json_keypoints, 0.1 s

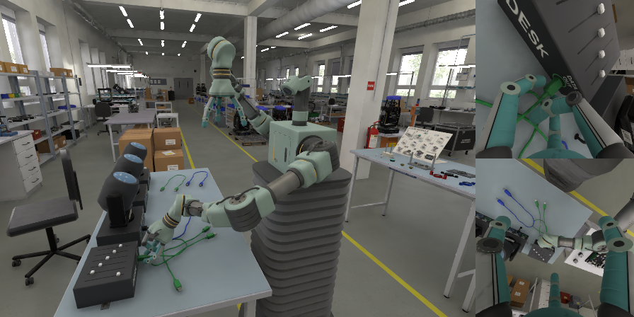R 379 56 1376, 0 0 -100, 0 100 0, 142, tips 0 -82 147, 71 41 147, -71 41 147. L 691 106 898, 65 1 -76, 76 0 65, 36, tips 0 -28 102, 21 -13 147, -22 -13 146. Base. Camera 574 932 1505, -27 -92 -29, -96 28 1
{"right": {"points": [379.2, 56.1, 1495.6, 378.6, -25.1, 1375.7, 378.8, 137.0, 1375.5], "thumb": [0.0, -81.8, 146.7], "index": [70.7, 40.8, 146.7], "middle": [-70.7, 40.8, 146.7]}, "left": {"points": [613.4, 104.8, 990.1, 712.3, 105.6, 916.6, 669.4, 105.9, 880.4], "thumb": [0.0, -28.1, 102.2], "index": [21.3, -12.8, 146.8], "middle": [-21.8, -12.8, 146.5]}, "base": [0.0, 0.0, 0.000]}

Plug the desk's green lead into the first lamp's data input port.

{"right": {"points": [379.4, 56.0, 1495.7, 378.6, -25.1, 1375.7, 378.8, 137.0, 1375.7]}, "left": {"points": [602.8, 104.8, 1003.0, 701.6, 106.0, 929.3, 658.9, 106.0, 893.3], "thumb": [0.0, -28.8, 101.8], "index": [20.5, -13.3, 146.6], "middle": [-21.6, -12.5, 146.4]}, "base": [0.0, 0.1, 0.000]}
